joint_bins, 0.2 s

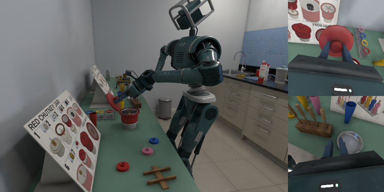R joints 51 96 -114 120 -83 -25 -46, 324 -367 75, 77 31 -56, 49 -85 20, 20. L joints 59 65 -77 119 23 -49 -114, 540 251 204, 81 -13 -57, -15 -99 0, 36. Torso joints 443. Base. Camera 557 1110 463, -18 -95 -27, -98 18 0

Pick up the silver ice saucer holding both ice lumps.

126 114 127 119 136 122 123 45 128 129 128 129 128 128 128 51 128 128 128 128
